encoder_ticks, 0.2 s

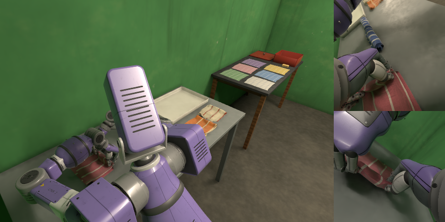R joints 92 34 -61 74 109 -68 -64, 563 -56 868, -1 25 -97, 0 97 25, 0, tips 15 36 124, 21 50 125, 4 48 126, -13 47 122. L joints 109 19 -86 101 83 -71 -9, 432 -64 868, 0 26 -97, 0 97 26, 0, tips 15 -38 125, 22 -53 126, 3 -51 126, -12 -48 123. Torso joints 374. Base. Camera -235 310 1702, 52 -65 -56, -76 -65 5
3099,2429,1352,2891,3293,1275,1323,0,15,36,124,21,50,125,4,48,126,-13,47,122,3284,2264,1074,3194,2991,1241,1940,0,15,-38,125,22,-53,126,3,-51,126,-12,-48,123,374,0,0,2048

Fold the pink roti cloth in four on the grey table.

3098,2430,1353,2893,3293,1277,1322,0,19,68,110,19,31,117,5,39,120,-13,47,122,3283,2264,1074,3194,2990,1241,1941,0,19,-72,109,19,-33,117,5,-40,120,-12,-47,122,374,0,0,2048
